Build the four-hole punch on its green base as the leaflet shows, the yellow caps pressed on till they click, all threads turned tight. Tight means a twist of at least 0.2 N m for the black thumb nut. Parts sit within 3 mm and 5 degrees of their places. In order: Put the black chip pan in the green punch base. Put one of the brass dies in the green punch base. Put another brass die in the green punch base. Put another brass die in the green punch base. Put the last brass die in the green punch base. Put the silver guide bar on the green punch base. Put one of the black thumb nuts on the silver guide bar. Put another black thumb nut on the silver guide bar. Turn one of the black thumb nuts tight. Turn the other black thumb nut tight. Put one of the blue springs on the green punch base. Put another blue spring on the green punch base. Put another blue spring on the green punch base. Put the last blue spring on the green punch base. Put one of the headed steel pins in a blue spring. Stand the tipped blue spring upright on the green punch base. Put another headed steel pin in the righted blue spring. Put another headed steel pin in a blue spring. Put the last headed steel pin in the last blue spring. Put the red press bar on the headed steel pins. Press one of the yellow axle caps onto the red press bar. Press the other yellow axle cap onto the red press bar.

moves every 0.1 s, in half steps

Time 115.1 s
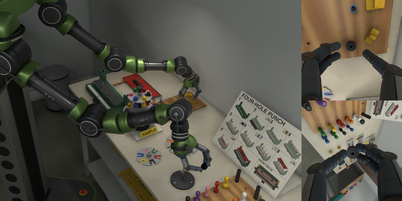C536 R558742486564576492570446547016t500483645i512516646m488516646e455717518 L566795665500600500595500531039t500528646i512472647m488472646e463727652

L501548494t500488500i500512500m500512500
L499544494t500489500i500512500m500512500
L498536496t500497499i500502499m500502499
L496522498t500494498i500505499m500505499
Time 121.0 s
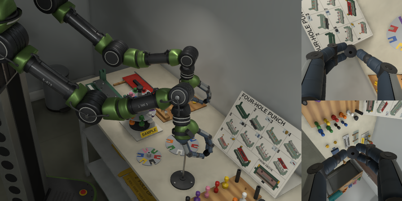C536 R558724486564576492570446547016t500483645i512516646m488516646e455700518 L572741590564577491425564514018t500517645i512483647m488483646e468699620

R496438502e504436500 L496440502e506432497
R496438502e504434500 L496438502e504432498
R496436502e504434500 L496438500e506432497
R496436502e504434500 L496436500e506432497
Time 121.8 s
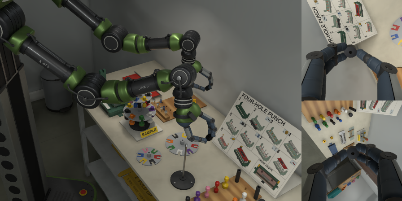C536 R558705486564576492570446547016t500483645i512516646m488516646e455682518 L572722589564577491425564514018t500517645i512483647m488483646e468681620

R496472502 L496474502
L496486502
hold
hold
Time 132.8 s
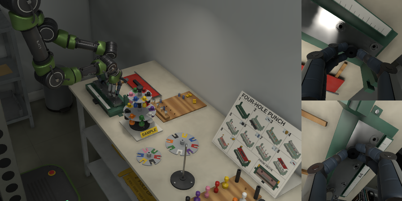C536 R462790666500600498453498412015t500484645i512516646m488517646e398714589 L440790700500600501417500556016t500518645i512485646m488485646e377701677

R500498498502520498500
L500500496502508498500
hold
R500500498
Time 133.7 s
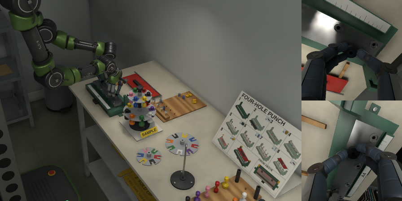C536 R462790666500600499448499415015t500484645i512516646m488517646e397714589 L440790700500600501421500561016t500518645i512484646m488485646e375702677

Li500507498
R500500498498498500500t500505498i500496499m500496499 L500500496500498498500t500495498i500503499m500503499
R500500498498492502500t500499500i500501500m500501500 L500502496500492496500t500501500i500500499m500499500
R498500498496478502500t500498500i500502500m500502500 L500502496497478494500t500502500i500498500m500498500
R498502498496458504500t500497500i500503500m500503500 L498502496497458494500t500502500i500497500m500497500
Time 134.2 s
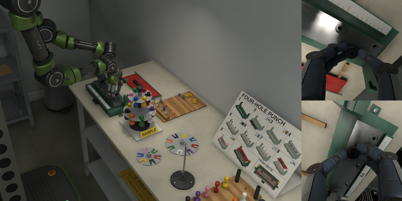C536 R462790666500600497453497412019t500482645i512518647m488519647e398714589 L440791700502600500417502556020t500520645i512484646m488483646e375702677

R498502498496428502500t500496500i500503500m500504500 L500502498497426494500t500503500i500495501m500496500
R496500498496398502500t500493500i500506500m500506500 L498500498497398494500t500505500i500494500m500494500
R496498500496374502500t500493500m500504500 L498500500499374494500t500505500i500495500
R496498502496362500500 L496498498499364494500t500503500
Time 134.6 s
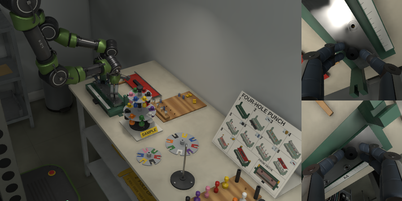C536 R462791666500600494504494400031t500475645i512523647m488524647e402713592 L441791699505600501400505506030t500525645i512478646m488477646e377700680

R498498502498356500500t500499500 L496498498500358496500t500501500i500498500
R496498502500354500500 L498498498500356498500
R496496500502354502500 L498498498498354500500
R496498498502354502500 L498498498498354500500
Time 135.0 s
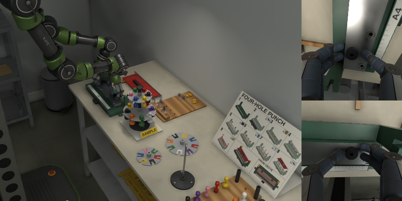C536 R462791666505600495573493432032t500475645i512524647m488524647e410709599 L441791699505600505424507435032t500525645i512476646m488476646e375700684

R498498498500356502500 L498498498498354498500
R496498498500356502500 L498498498500356498500
R496496498500356502500 L498498496498356498500
R496496496498354502500 L498500498498356498500
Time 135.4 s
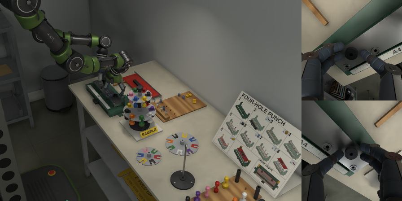C536 R462791666507600501600493502032t500475645i512524647m488524647e417704607 L441791699501600507491507401032t500525645i512476646m488476646e367705684

R498496498498354502500 L498500498498354498500
R498498498498354500500 L498498498500354498500
R498498498500356500500 L498498498500354498500
R498498496500356500500 L500498498500354498500
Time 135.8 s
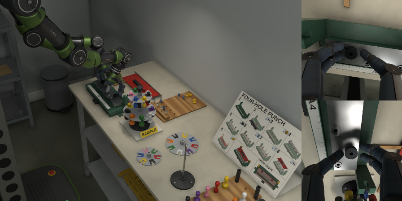C536 R462791666505600505570493572032t500475645i512524647m488524647e420700615 L441791700495600506564507423032t500525645i512476646m488476646e355710680

R498496498498356500500 L500498498500356498500
R500498496498356500500 L500498500500358498500
R500498498498370500500 L502498498500372496500
R500498496498390500500 L502498498500390496500
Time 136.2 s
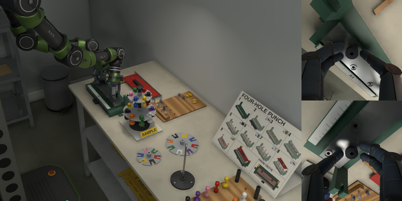C536 R462791666500600507503493600032t500475645i512524647m488524647e415701615 L441791700493600501599507487032t500525645i512476646m488476646e348713676

R500498496498426498500 L504498498502426496500
R498498496498458498500 L502498498500458498500
R498498498
R498498498500494500500
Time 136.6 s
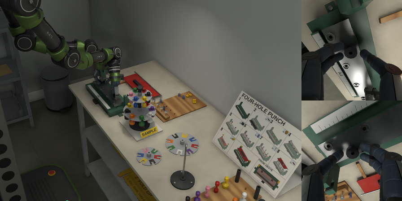C536 R462791665499600505478494597032t500475645i512524647m488524647e412703613 L441791700494600499599506511032t500525645i512476646m488476646e346713675

hold
hold
hold
R498498498500504500500t500503500i500497500m500496500 L498500498502502500500t500497500i500502500m500503500
R498498500500508500500t500511500i500490500m500489500 L498500498502508500500t500489500i500510500m500510500
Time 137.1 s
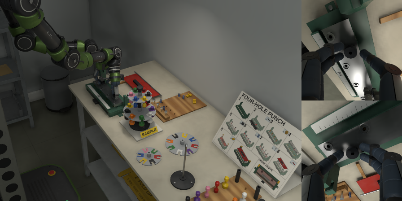C536 R462791665498600506478494597029t500476645i512523647m488522647e412704613 L441791700494600500599506511029t500524645i512477646m488478646e346713675

R498498500500522500500t500503499i500497499m500497499 L498500498500522500500t500497500i500502500m500502500
R498500500500540500500t500502500i500498500m500497500 L498498498500542500500t500498500i500501500m500502500
R498500498500572500500t500501500i500499500m500499500 L498498498500572500500t500499500i500501500m500501500
R498498498500602500500t500507498i500495499m500495499 L498498496500602500500t500493498i500505499m500505499
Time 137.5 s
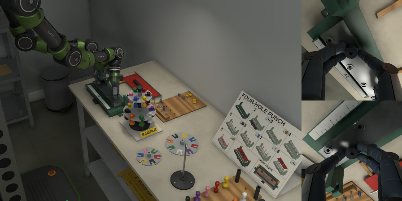C536 R462791666500600506502494600021t500480645i512518647m488517647e414702615 L441791699493600502599507487021t500520646i512481646m488482646e347713675

R498498498500626500500t500511496i500491497m500491497 L498500496500624500500t500489497i500508498m500508498
R496498500500636500500t500513495i500491497m500491497 L498500496498638500500t500488495i500509497m500509497
R496496500500642500500t500512496i500493498 L498498498498644500500m500506498
R498496500500644500500m500494498 L498498498498646500500t500489496i500509497m500506498
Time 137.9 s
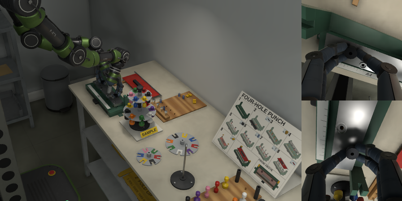C536 R462791666505600505567493574016t500482645i512515646m488514646e419700616 L441791699495600506566508425015t500517644i512483646m488485646e352711679

R498496502500646502500 L498498498498646500500
R498496502500646502500 L498496498498646500500m500507498
R500496502502646502500 L498496498498646500500
R500496502502646500500 L498496500498646500500
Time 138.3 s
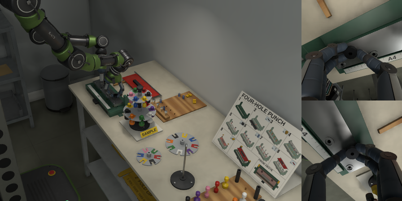C536 R461791666506600500600494506015t500482645i512515646m488514646e419702611 L440791699501600507494507400015t500516644i512483646m488485646e363707683

R500496502502646500500 L498496500498646502500
R500496502502646500500 L498496500500646502500
R502496502502646500500 L500496500500646502500
R502496502502646500500 L500498500500644502500
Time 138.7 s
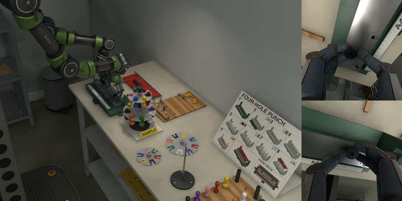C536 R461791666504600495575493434015t500482645i512515646m488515646e413708602 L440791699505600504426507433015t500517645i512484646m488485646e373702684

R502496502502646500500 L500496500500646502500
R504496500502646498500 L500496500500646502500
R504496500502646498500 L502496500502646502500
R504496500502644498500 L502496500502644500500
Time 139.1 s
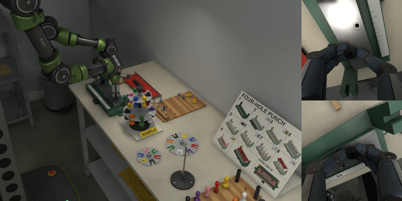C536 R462791666499600492507492401015t500482645i512515646m488515646e405712594 L440791700506600499400506503015t500517645i512484646m488485646e377700682

R502496500504630498500 L502496500502632500500
R502496500504610496500 L502496498502612500500
R502496500504574496500 L502496498504578500500
L502496496504544500500
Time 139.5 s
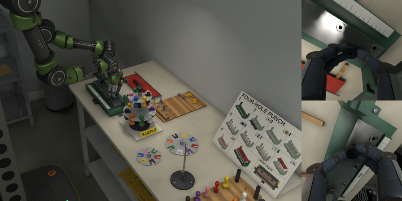C536 R462791666496600494455493411015t500483645i512516646m488515646e399713591 L440791700505600496416506553015t500517645i512484646m488485646e373703678

Rt500506498i500496498m500495498 Li500506498
Rt500507498i500495498
R500496498500502500500m500494498
Ri500493498m500492498
Rt500509497m500491497
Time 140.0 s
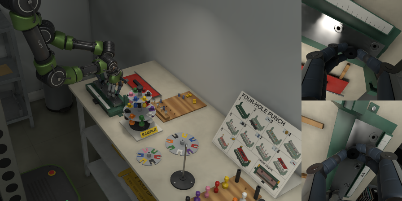C536 R462791667496600495449494414016t500483645i512516646m488516646e399713591 L440791700504600496420505560015t500517645i512484646m488485646e372703677

L498498498500500500500
Ri500493497
hold
hold
R500496498500498500500t500508497m500492497 L500498496502498498500t500491496
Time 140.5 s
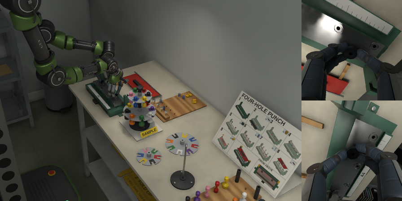C536 R462791666496600495449494414015t500484645i512516646m488516646e399713591 L440791700504600496420505560015t500517645i512484646m488485646e372703677

R500496496500492500500t500503499i500497499m500497499 L500498496502494498500t500496499i500503499m500503499
R500496496500478500500t500499500i500501500m500501500 L500498496502478498500t500501500i500499500m500499500
R498496496500458498500t500498500i500502500m500502500 L500496496502460498500t500502500i500498500m500498500
R498498498500426498500t500497500i500503500m500503500 L500498496502426498500t500502500i500497500m500497500
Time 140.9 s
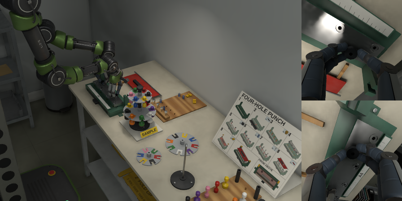C536 R462791666497600495456494410019t500481645i512517646m488517647e399713591 L440791700504600497415505553019t500519645i512483646m488483646e373703678

R498498498500396500500t500497500i500504500m500504500 L502498496502398498500t500503500i500496500m500497500
R498500498500374500500t500495500i500505500m500506500 L502498498502374498500t500505500i500495500m500494500
R496500500500362502500t500495500i500504500m500505500 L500498498500362500500t500505500i500495501
R496498502502358500500t500496500i500503500 L498498500500358500500t500505500
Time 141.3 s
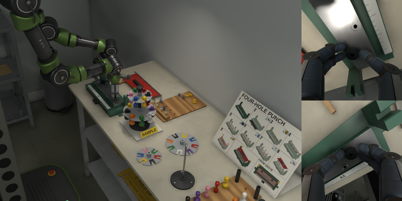C536 R462791666501600493514492401029t500476645i512522646m488523647e404712594 L441791699507600501400507496028t500524645i512479646m488478646e377700681

R496496502502354500500t500498500 L496498498498356500500t500502500
R496496500502354502500 L496498498500356500500m500499500
R496496498502354502500t500501500 L496498498498354500500i500499500
R498496498500356502500 L498498496498354500500
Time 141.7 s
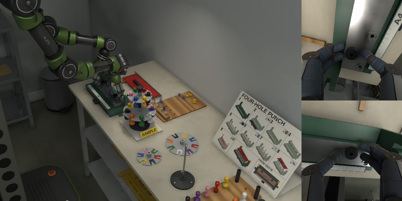C536 R462791666506600496579493440032t500474645i512523646m488524647e412708601 L441791699504600506431507428032t500526645i512477647m488477646e374701684

R496498498500356502500 L500498498498354498500
R498498498500356502500 L498498496500354498500
R496498498500354502500 L498498498500354498500t500499500
R496496498500354502500 L498498498500354498500
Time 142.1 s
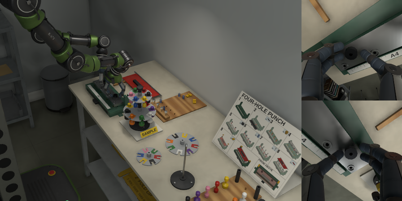C536 R462791666507600500600493503032t500475645i512523646m488524647e419703610 L441791699500600507492507401032t500526645i512476647m488476646e364707683

R496496498498354500500 L498498498498356498500
R498496496498356500500 L498498498498356498500
R500496496498356500500 L500498498500356498500
R498498496498356500500 L500498498500354498500
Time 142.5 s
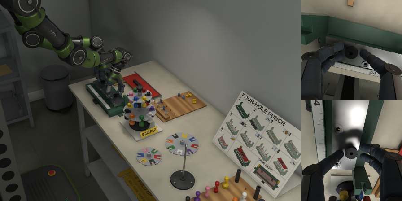C536 R462791666504600506562493578031t500475645i512523646m488524647e419700615 L441791700495600505571507430031t500525645i512476647m488476646e353711679

R500498498498356500500 L500498500500356498500
R498498498498370500500 L502498498500370496500
R500498498498390500500 L502498498502392496500
R500498496498426500500 L504498498502426496500
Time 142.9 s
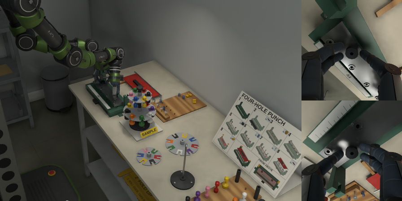C536 R462791666499600506495493600031t500475645i512523646m488524647e414702615 L441791700493600500600507494031t500525645i512476647m488476646e347713675

R498498496500458500500
R498498498500482498500
hold
hold
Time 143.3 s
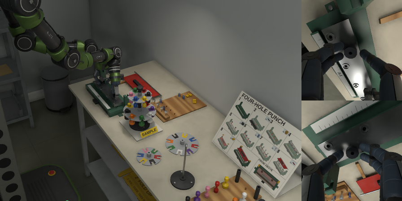C536 R462791666498600506477494597031t500475645i512523646m488524647e412704613 L441791700494600500599506512031t500525645i512476647m488476646e346713675

hold
R498498498500504500500t500503500i500498500m500497500 L498498498500502500500t500497500i500504500m500503500
R498498498500508500500t500510500i500490500m500489500 L498498498500508500500t500490500i500505500m500510500
R500498498500522500500t500503499i500498500m500497499 L498498498500522500500i500505500
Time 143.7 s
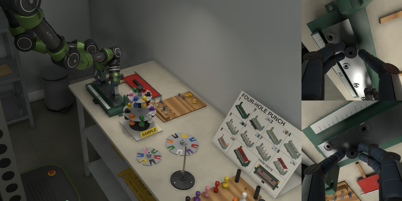C536 R462791666499600506479494598021t500480645i512519646m488519647e412704613 L441791700494600500599506510022t500519645i512480647m488481647e346713675

R500498498500540500500t500502500i500499500m500498500 L498498498500540500500t500496500i500505500m500505500
R498498498500572500500i500496500m500496500 L498500498500572500500t500501500i500505500m500503500
R496498498500602500500t500499500i500496500m500496500 L498500496500602502500t500499500i500502500m500501500
R496498500500626500500t500499500i500496500m500495500 L498500496500626500500t500494498i500502499m500503499
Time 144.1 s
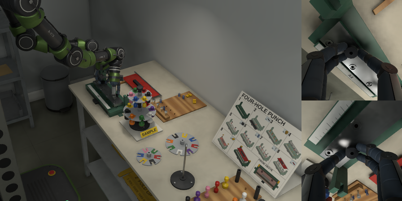C536 R462791666501600506517494598020t500479645i512517647m488516647e415702615 L441791699493600503596507473018t500519646i512483647m488485647e347713676

R496498498500636502500t500503499i500499499m500499499 L500498498498638500500t500489496i500505498m500506498
R498498498500642502500t500509497i500497498m500496498 L500498498498644500500t500486495i500507497m500508497
R498498498500644502500t500513496i500494497m500493497 L498498498498646500500i500507497m500508497
R498496500500646502500i500494498 L498498498498646498500
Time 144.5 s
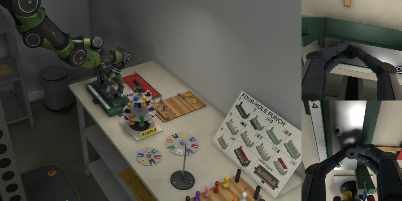C536 R462791666505600504580494560016t500482644i512515645m488514646e420700615 L441791699496600507551508414015t500516645i512483646m488485646e355711680

R498496500500646502500i500493498 L498498500498646500500m500509497
R500496502500646500500 L498496500498646500500
R500496502500646500500 L498496500498646502500t500489496
R500496502500646500500 L498496500498646502500
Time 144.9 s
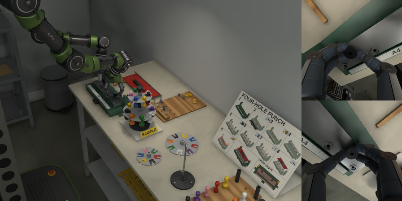C536 R461791666507600498599493487015t500482645i512515645m488514646e418703608 L440791699502600507476507403015t500516645i512483646m488485646e365706684

R500496502502646502500 L500496500500646502500
R500496502502646500500 L500496500500646502500
R502496500502644500500 L500496500500646502500
R502496500502644500500 L500496500500646502500
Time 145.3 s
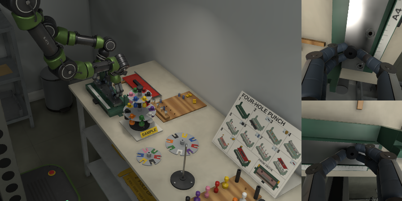C536 R462791666504600494561493421015t500482645i512515646m488514646e411709600 L440791700506600503415507448015t500517645i512484646m488485646e374701684

R502496500502644500500 L502496500502646502500
R502496500502646500500 L502496500502648502500
R502496500502644498500 L502496500502646502500
R502496500502630498500 L502496498502632502500
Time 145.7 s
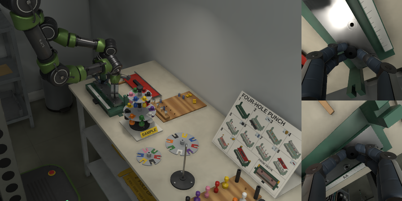C536 R462791666498600492488492401015t500482645i512515646m488515646e403712593 L440791700506600498403507522015t500517645i512484646m488485646e376701680

R502496500502608498500 L502496498502612502500
R502496500504574498500 L502496498504576500500
L500496496504544500500
R500496498502518498500
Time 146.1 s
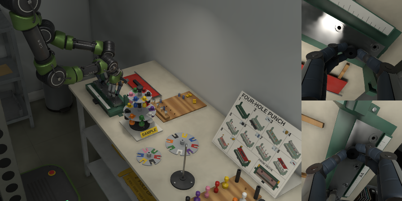C536 R462791666496600495451494413015t500483644i512515646m488515646e399713591 L440791700505600496418506558015t500517645i512484646m488485646e372703677

Rt500508497m500492497
R500496498
hold
R498498498500500500500 L498498498500500500500
hold
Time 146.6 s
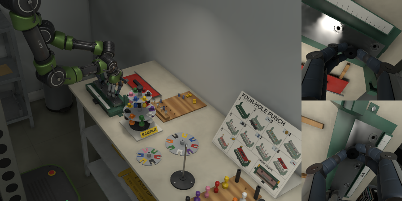C536 R462791666497600495449494414015t500483644i512516646m488515646e399713591 L440791700504600496420506560015t500517645i512484646m488485646e372704677

hold
hold
R500496498500496500500t500507497 L500496496502498498500t500489496i500505499m500508497
R500496498498490500500t500503499i500497499m500497499 L500496496502492498500t500495499i500502500m500504499
R500496498500476500500t500499500i500501500m500501500 L499496494502478498500t500501500i500499500m500499500
